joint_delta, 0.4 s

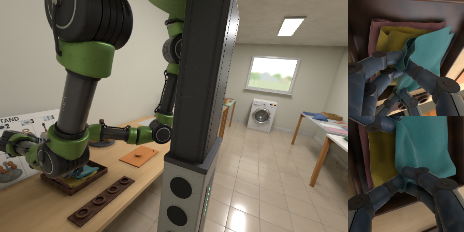R joints -46 2 97 3 -76 131, 415 44 882, 25 -37 -89, -5 -93 37, 0, tips 0 -9 145, 12 3 148, -12 3 145. L joints -3 14 72 63 -94 99, 499 45 881, -24 -37 -90, 4 -93 38, 0, tips 0 1 144, 12 -12 143, -12 -8 149. Torso joints 728. Base. Camera -226 485 1381, 37 -89 -26, -91 -41 11

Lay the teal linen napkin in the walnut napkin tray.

R476527448477510523500t500524486i500478488m500485492 L527506463517488458500t500479487i500506498m500526486 B500500500
